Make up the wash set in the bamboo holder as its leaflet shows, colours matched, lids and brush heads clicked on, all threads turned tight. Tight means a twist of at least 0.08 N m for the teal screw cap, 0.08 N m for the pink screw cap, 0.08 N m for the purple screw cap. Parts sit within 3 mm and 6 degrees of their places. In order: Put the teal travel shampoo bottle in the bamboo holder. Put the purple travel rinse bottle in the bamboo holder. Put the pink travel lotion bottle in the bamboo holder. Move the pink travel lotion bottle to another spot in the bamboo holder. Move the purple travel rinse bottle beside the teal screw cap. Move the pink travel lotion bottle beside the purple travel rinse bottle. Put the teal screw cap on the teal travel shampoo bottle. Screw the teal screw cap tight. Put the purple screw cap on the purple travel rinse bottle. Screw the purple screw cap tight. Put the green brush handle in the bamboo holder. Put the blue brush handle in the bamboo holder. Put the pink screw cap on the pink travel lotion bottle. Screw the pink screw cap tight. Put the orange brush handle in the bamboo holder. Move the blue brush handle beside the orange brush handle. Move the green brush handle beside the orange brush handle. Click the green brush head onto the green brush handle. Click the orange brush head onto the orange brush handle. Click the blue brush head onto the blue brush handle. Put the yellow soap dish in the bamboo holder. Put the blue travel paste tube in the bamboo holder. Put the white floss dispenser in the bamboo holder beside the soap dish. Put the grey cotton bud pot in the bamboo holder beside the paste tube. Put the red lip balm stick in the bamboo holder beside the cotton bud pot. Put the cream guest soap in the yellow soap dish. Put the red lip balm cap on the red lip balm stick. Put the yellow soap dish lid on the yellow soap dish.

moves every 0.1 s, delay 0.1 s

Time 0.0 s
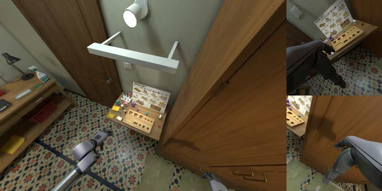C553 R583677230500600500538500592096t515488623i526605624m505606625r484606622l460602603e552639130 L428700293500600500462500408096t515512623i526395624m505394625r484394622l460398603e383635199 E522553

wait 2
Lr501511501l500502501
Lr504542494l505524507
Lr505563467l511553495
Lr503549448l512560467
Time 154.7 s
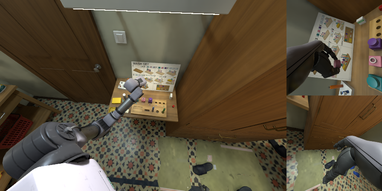C559 R573693197500600500572500569096t515488623i526605624m505606625r484606622l460602603e500634121 L492666375481591538420508441012t514473624i522437625m505455563r488457555l472460551e433650284 E545560

L509503486502475506500
L510503484503467508500
L511504482504464509500
L511504482504462510500
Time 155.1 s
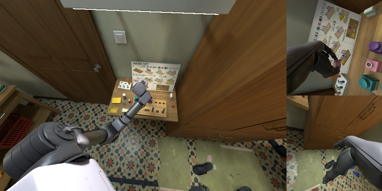C559 R573693197500600500572500569096t515488623i526605624m505606625r484606622l460602603e500634121 L494667370464588531442505419012t514473624i522437625m505455563r488457555l472460551e451651276 E545560

L511505483504462511500
L510507484504461511500
L509511486504461510500
L507516489504463510500
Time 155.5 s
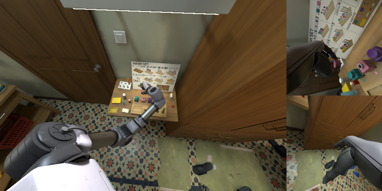C559 R573693197500600500572500569096t515488623i526605624m505606625r484606622l460602603e500634121 L497669362441580510491505401012t514473624i522437625m505455563r488457555l472460551e470645274 E545560

L505523494503469508500t505483495i499516495
L502528498502478506500
L499528499501488503500
L499523499
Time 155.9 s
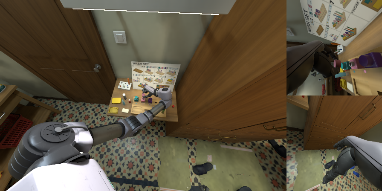C559 R573693197500600500572500569096t515488623i526605624m505606625r484606622l460602603e500634121 L499677358433573485533512406012t515473624i522437626m505455563r488457555l472460551e482635285 E545560

L500515499
L501507500
L501502501
hold
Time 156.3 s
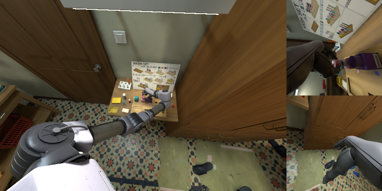C559 R573693197500600500572500569096t515488623i526605624m505606625r484606622l460602603e500634121 L498684358433572483537512408012t516473624i522437626m505455563r488457555l472460551e484633287 E545560

hold
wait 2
Lt502484496
hold
L499500500
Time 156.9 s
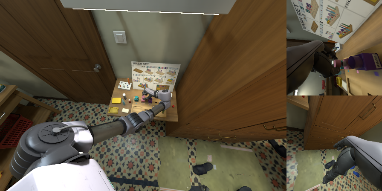C559 R573693197500600500572500569096t515488623i526605624m505606625r484606622l460602603e500634121 L499684358433572483536512408012t516473624i522437626m505455563r488457555l472460551e484633287 E545560

hold
hold
L500499500
hold
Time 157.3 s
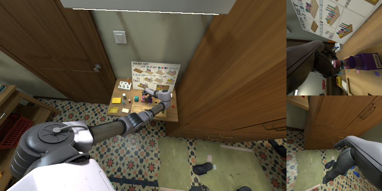C559 R573693197500600500572500569096t515488623i526605624m505606625r484606622l460602603e500634121 L498684358433572483536512408012t515473624i522437626m505455563r488457555l472460551e484633287 E545560

L500500500
L500502500
L500504499
L500505499
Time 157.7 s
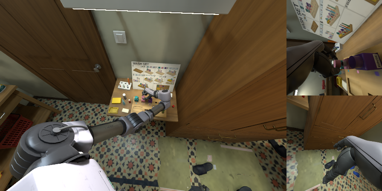C559 R573693197500600500572500569096t515488623i526605624m505606625r484606622l460602603e500634121 L498684358433572483536512408012t515473624i522437626m505455563r488457555l472460551e484633287 E545560

L500505499
L500505500
L500505501
L500505501
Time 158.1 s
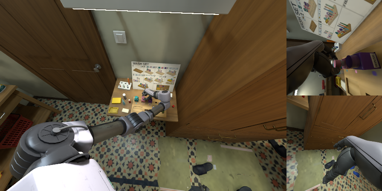C559 R573693197500600500572500569096t515488623i526605624m505606625r484606622l460602603e500634121 L498686357433572483536512408012t515473624i522437626m505455563r488457555l472460551e484633287 E545560

L500505500
hold
hold
hold
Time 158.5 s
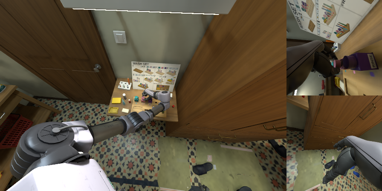C559 R573693197500600500572500569096t515488623i526605624m505606625r484606622l460602603e500634121 L498688358433572483536512408012t515473624i522437626m505455563r488457555l472460551e484632288 E545560

Lt502491498i499508497
Lt499500500i500501500
Lt500501500i500499500
hold
Lt501500500i500499500
Lt500501500i500499500
Lt500505500i500495500m500500501r500500501
Lt501507500i501492500m500501505r500502505l500501504
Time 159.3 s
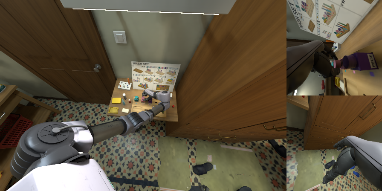C559 R573693197500600500572500569096t515488623i526605624m505606625r484606622l460602603e500634121 L498688357433572483536512408016t514476624i522434626m505455563r488457555l472460551e484632288 E545560

Lt501505500i501494500m500502507r500503506
Lt500501500m500501507r500502507l500501505
Lt500498500m500500506r500500505l500501504
Lr500500504l500501504
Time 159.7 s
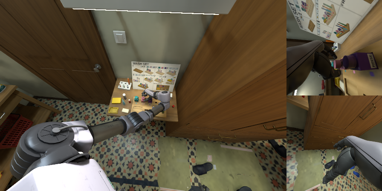C559 R573693197500600500572500569096t515488623i526605624m505606625r484606622l460602603e500634121 L498688357433572483536512408024t515481624i523428626m505457571r489460563l473461556e484632288 E545560

Lt500499500
hold
Lm500500501
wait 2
L500490500501498499500
L499482500502496495500
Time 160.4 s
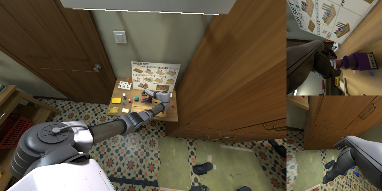C559 R573693197500600500572500569096t515488623i526605624m505606625r484606622l460602603e500634121 L498688358433572483536512408023t515480624i523428626m505457574r489460566l473462559e484632288 E545560

L498482500507490487500
L496489500512484479500
L496492499516480474500
L496494499516479473500
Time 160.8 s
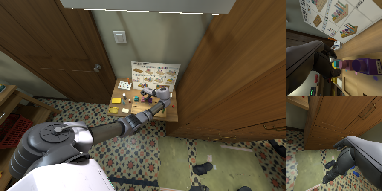C559 R573693197500600500572500569096t515488623i526605624m505606625r484606622l460602603e500634121 L498682357449584483551513415023t515480624i523428626m505457574r489460566l473462559e480637285 E545560

L496495498515480474500
L497496499513483477500
L499496499510486483500
L499497499507490488500
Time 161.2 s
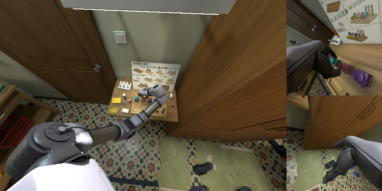C559 R573693197500600500572500569096t515488623i526605624m505606625r484606622l460602603e501634121 L498681357488599494575505434023t515480624i523428626m505457574r489460566l473462559e472643280 E545560

L500499499504495493500
hold
hold
hold
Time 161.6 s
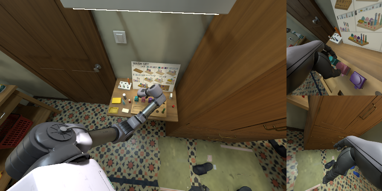C559 R573693197500600500572500569096t515488623i526605624m505606625r484606622l460602603e501634121 L498680357500600500581500442023t515480624i523428626m505457574r489460566l473462559e470645279 E545560

hold
Lt500504501i500495501m500500504
Lt500513502i501485502m500498521
Lt500524501i502474500m500477542
Lt500526498i502475497m500445543
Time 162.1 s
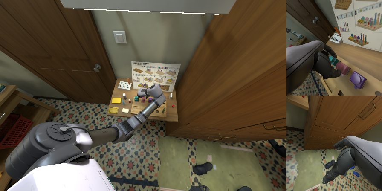C559 R573693197500600500572500569096t515488623i526605624m505606625r484606622l460602603e500634121 L499680357500600500581500442031t515485626i523421627m505458582r489460566l473462559e470645279 E545560

Lt500519497i502484497m500447527
Li501492498m500464508
Lm500483500
hold
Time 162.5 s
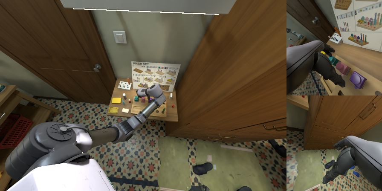C559 R573693197500600500572500569096t515488623i526605624m505606625r484606622l460602603e500634121 L499680357500600500581500442096t515511623i526395625m505402626r489460566l473462559e470645279 E545560

hold
Lt500494501i500502500m500501499
Lt500491501i500505501m500505500
Lt500489501i499507501m500509500
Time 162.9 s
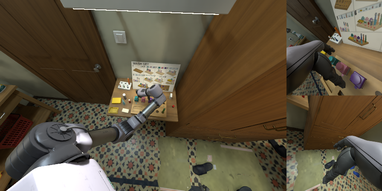C559 R573693197500600500572500569096t515488623i526605624m505606625r484606622l460602603e500634121 L499680357500600500581500442096t515510623i526395625m505394625r489460566l473462559e470645279 E545560

Lt500489500i499509500m500510500
Lt500489500i499510500m500511500
Lt500489500i499510500m500510500
Lt500489500i499510500m500511500
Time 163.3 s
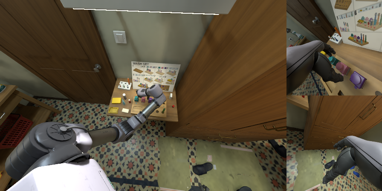C559 R573693197500600500572500569096t515488623i526605624m505606625r484606622l460602603e500634121 L499680357500600500581500442074t515496624i525407625m505406625r489460566l473462559e470645279 E545560

Lt500489500i499510500m500511500
Lt500489500i499510500m500511500
Lt500497500i499511500m500511500
Lt500498500i500505500m500505500
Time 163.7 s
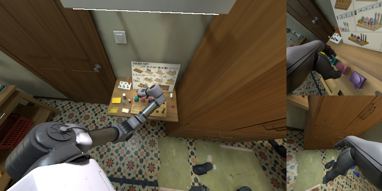C559 R573693197500600500572500569096t515488623i526605624m505606625r484606622l460602603e500634121 L499680357500600500581500442048t515482624i524419625m505420625r489460566l473462559e470645279 E545560

Lt500498500i500505500m500504500
Li500501500m500501500
Lt501492499i500505499m500504499r500500498l500500499
L500501500t500499500i500501500m500501500r500500501l500500501
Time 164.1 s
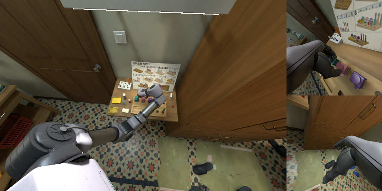C559 R573693197500600500572500569096t515488623i526605624m505606625r484606622l460602603e500634121 L499680357500600500581500442037t515479624i523427625m505427625r489460566l473462559e470645279 E545560

L500507501t500497500i500503500m500502500r500500501l500501500
L500514501t499503500i500499500m500499500l500500501
L500516500
L500515500501499500500t500502500i500499500m500499500
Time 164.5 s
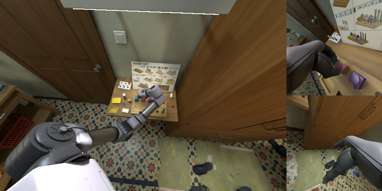C559 R573693197500600500572500569096t515488623i526605624m505606625r484606622l460602603e500634121 L499684357500600499581500442033t515477624i523429625m505428625r489460566l473462559e469645279 E545560

L500510500
L500505500
hold
hold
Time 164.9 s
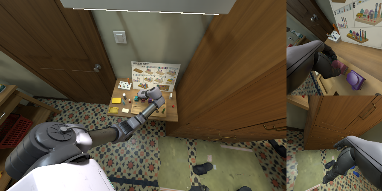C559 R573693197500600500572500569096t515488623i526605624m505606625r484606622l460602603e500634121 L499687357500600500582500442035t515478624i523428625m505428625r489460566l473462560e469645278 E545560

hold
L500500500500501500500t500497500i500503500m500503500
Lt500495500i500504500m500504500
Li500504500m500504500
Lt500496500i500504500m500504500
Lt500497500i500504500m500504500
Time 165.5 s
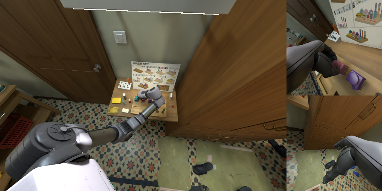C559 R573693197500600500572500569096t515488623i526605624m505606625r484606622l460602603e500634121 L499687357500600500581500442028t515474624i522432625m505431625r489460566l473462560e469645278 E545560

Lt500497500i500504500m500504500
Lt500501500i500504500m500499500
L500500500500504500500t500499500i500499500m500501500
L501501500500523500500t500492498i500502499m500504499r500500499l500500499
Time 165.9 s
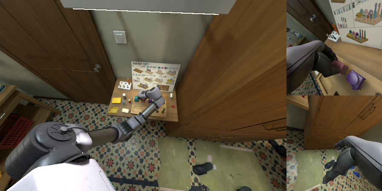C559 R573693197500600500572500569096t515488623i526605624m505606625r484606622l460602603e500634121 L499687357500600500581500442024t515473625i522436625m505434625r489460566l473462560e469645278 E545560

L501501499500544500500t501485496i500505498m500507498r500500497l500500497
L499501497500556500500t501489497m500505498
L499501498500559500500t501488497i500506499m500506498r500500497l500500498
L499500499500559500500t501487496i499507498m500507497r500500497l500500498
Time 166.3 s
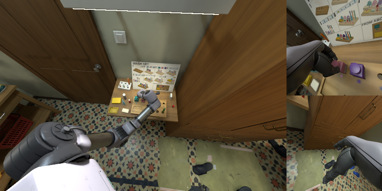C559 R573693196500600500572500569096t515488623i526605624m505606625r484606622l460602603e501634121 L499688357500600500542500409021t515471624i522436625m505434625r489460564l473462557e460650270 E545560

L499500499500559499500t501485496i499508498m500508497r500500497l500500498
L499500499500560499500t501483495m500509497r500500497l500500498
L499500499500558499500r500499497l500500498
L499500499500560499500l500499498
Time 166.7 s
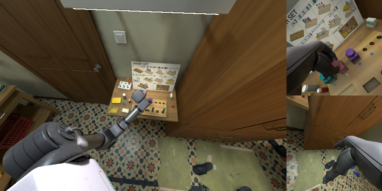C559 R573693196500600500572500569096t515488623i526605624m505606625r484606622l460602603e501634121 L499688357499600500462499408020t516471624i522436625m505435625r489460560l473462555e441653271 E545560

L498500500499560499500r500499498l500499498
L498500500499559499500
L498500500499559499500r500499498l500499498
L498500500499558499500
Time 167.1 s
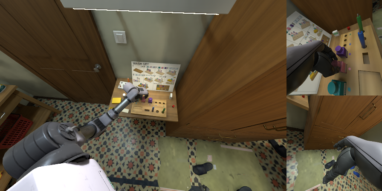C559 R573693197500600500572500569096t515488623i526605624m505606625r484606622l460602603e501634121 L498688356499600501406499467020t516471624i522436625m505435625r488459557l473461553e426648287 E545560

L499500501499558499500
L499500502499559500500
L499500501498557500500t500487497i500506499m500506498r500499500
L500499500498537500500t500496499i500502499m500502499
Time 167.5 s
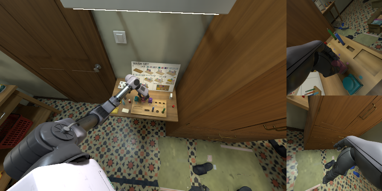C559 R573693197500600500572500569096t515488623i526605624m505606625r484606622l460602603e500634121 L498688357500600502411499546020t516471624i522436625m505435625r488458556l472460551e433641303 E545560

Lt500501500i500499500m500499500r500501500
Lr500501500
Li500499500m500499500
L501500501t500501500i500499500m500499500
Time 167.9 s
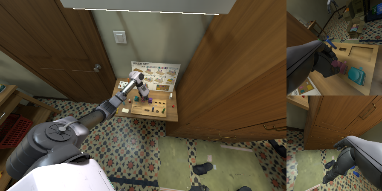C559 R573693196500600500572500569096t515488623i526605624m505606625r484606622l460602603e500634121 L497688356500600500430500572024t516473624i522435625m505434625r488458556l472460551e443637308 E545560

L500500500500497500500t500503500i500497500m500497500
L500500500500478500500t500505500i501495500m500495500r500501503l500501502
L500501499500457500500m500496500r500501505l500501504
L499501499500444500500m500498500r500502506l501502505
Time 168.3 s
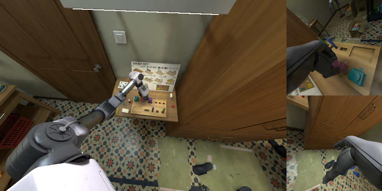C559 R573693197500600500572500569096t515488623i526605624m505606625r484606622l460602603e500634121 L498688357500600500423500564030t515475624i522432625m505430625r488459557l472461552e440638307 E545560

L500500498500442500500i500499500r500501506l500501505
L502499499501442499500i500499500r500500505l500501504
L503499499501443499500
L502500500501441499500
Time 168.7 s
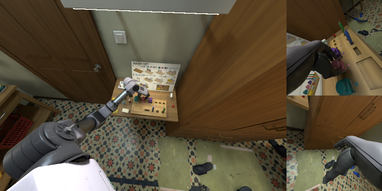C559 R573693197500600500572500569096t515488623i526605624m505606625r484606622l460602603e501634121 L498688357499600499400499490034t516478624i523429625m505428625r489460564l473462558e425645293 E545560

L502500500501441499500l500500501
L502500500501442500500
L502499501501443501500
L501499501501443501500
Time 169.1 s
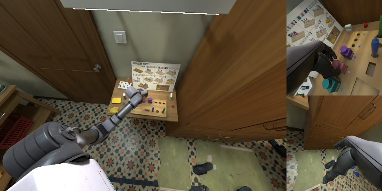C559 R573693197500600500572500569096t515488623i526605624m505606625r484606622l460602603e500634121 L498688356501600499440499420034t516478624i523429625m505428625r489460566l473463559e434653275 E545560

L501499501501443501500
L501500501501442501500
L501500502501442502500
L501499502500441502500
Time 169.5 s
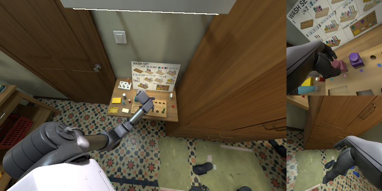C559 R573693196500600500572500569096t515488623i526605624m505606625r484606622l460602603e500634121 L499688357501600499515499401034t516478624i523429625m505428625r489460566l473463560e453652269 E545560

L500498501500445501500
L500498501501461501500
L499499500500478502500
hold
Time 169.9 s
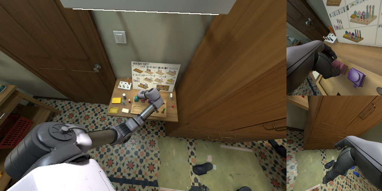C559 R573693197500600500572500569096t515488623i526605624m505606625r484606622l460602603e500634121 L499687358501600501577500436034t516478624i523429625m505428625r489460566l473463560e467646277 E545560

L500500500
L500500500500500500500
hold
L500500500
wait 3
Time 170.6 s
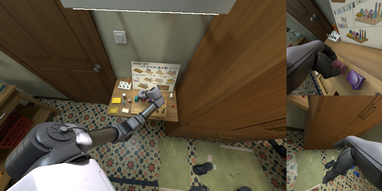C559 R573693197500600500572500569096t515488623i526605624m505606625r484606622l460602603e500634121 L499687357500600500581500442034t516478624i523429625m505428625r489460566l473463560e469645278 E545560

L500501500t499497500i500503500m500504500
L500502500t499496500i500504500m500505500
Lt500496500i500504500m500505500
Lt500496500i500504500m500505500
Lt500497500i500504500m500505500
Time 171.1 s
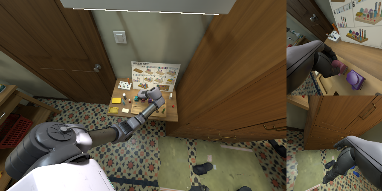C559 R573693197500600500572500569096t515488623i526605624m505606625r484606622l460602603e500634121 L499688357500600500581500442026t515474624i522433625m505433625r489460566l473463560e469645278 E545560

Lt500501500i500504500m500501500
Li500504500
L501500500500504500500t500499500i500501500m500502499
L501501500500523500500t501491498i500502499m500505498l500500499
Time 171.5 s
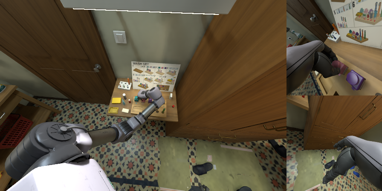C559 R573693197500600500572500569096t515488623i526605624m505606625r484606622l460602603e500634121 L499688357500600500581500442024t515475624i522437625m505435626r489460566l473463560e469645278 E545560

L501501499500544500500t501485497i500504499m500507498r500500497l500500497
L499501498500556500500t501485496i500505498m500507497
L499501498500560500500t501485496i499507498m500508497r500500497l500500497
L499500499500559500500t501484495i499508497m500510496r500500497l500500498
